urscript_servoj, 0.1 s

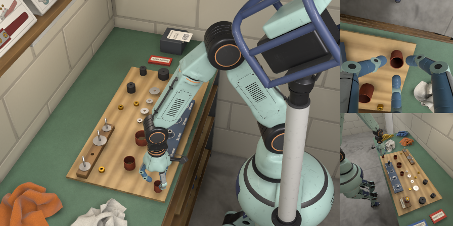R joints -20 20 127 -5 27 -45, 342 134 71, -1 0 -100, 34 94 0, 40, tips 0 -29 146, 24 14 146, -24 14 146. Torso joints 287. Base. Camera 47 1005 1268, 20 -69 -69, -96 -28 0
servoj([-0.3572, 0.3430, 2.2130, -0.0914, 0.4786, -0.7838])
rq_move(183)
set_thumb([0.000, -0.029, 0.146])
set_index([0.024, 0.014, 0.146])
set_middle([-0.024, 0.014, 0.146])
set_torso([0.287])
set_base([0.000, 0.000, 0.0000])

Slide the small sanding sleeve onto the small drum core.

servoj([-0.3577, 0.3837, 2.2184, -0.1000, 0.4306, -0.7740])
set_base([0.000, 0.000, -0.0001])
